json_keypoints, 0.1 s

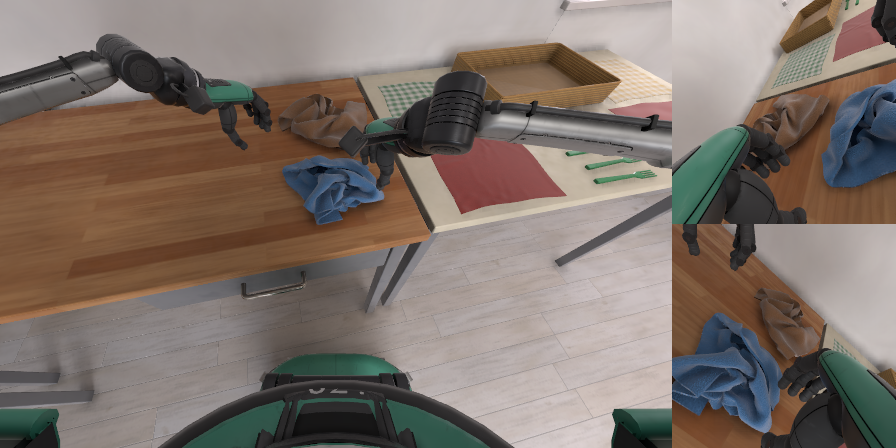R 479 -73 929, 8 1 -100, 96 29 8, 50, tips 15 15 125, 21 79 125, 4 79 125, -13 80 122, -28 82 110. L 581 174 934, 11 -9 -99, -77 62 -14, 49, tips 15 -15 124, 21 -79 126, 4 -79 125, -12 -79 122, -27 -80 109. Base. Head 0 49. Camera 137 1 1266, 55 0 -84, 0 -100 0
{"right": {"points": [469.9, -75.0, 1048.2, 445.8, -83.2, 925.9, 512.5, -63.3, 931.3], "thumb": [14.9, 14.5, 124.6], "index": [21.2, 79.4, 125.4], "middle": [4.1, 79.3, 125.2], "ring": [-12.8, 79.9, 122.0], "little": [-27.7, 81.6, 109.6]}, "left": {"points": [567.3, 184.8, 1053.1, 554.3, 195.4, 929.4, 607.0, 152.7, 939.2], "thumb": [15.0, -15.3, 124.3], "index": [20.8, -78.7, 125.7], "middle": [4.2, -79.0, 125.3], "ring": [-12.0, -78.6, 121.9], "little": [-27.5, -80.4, 109.4]}, "base": [0.0, 0.0, 0.000], "head": [-0.001, 0.850]}

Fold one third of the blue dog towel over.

{"right": {"points": [470.0, -75.5, 1048.1, 445.8, -83.6, 925.7, 512.6, -63.7, 931.2], "thumb": [14.9, 14.3, 124.6], "index": [21.2, 79.5, 125.4], "ring": [-12.8, 80.0, 122.0], "little": [-27.6, 81.1, 109.5]}, "left": {"points": [579.1, 165.4, 1048.4, 559.3, 177.5, 926.4, 612.8, 142.1, 931.1], "thumb": [15.0, -18.3, 124.3], "index": [20.8, -76.2, 125.7], "middle": [4.2, -77.2, 125.3], "ring": [-12.0, -76.6, 121.9], "little": [-27.5, -78.4, 109.4]}, "base": [0.0, 0.1, 0.000], "head": [-0.003, 0.848]}
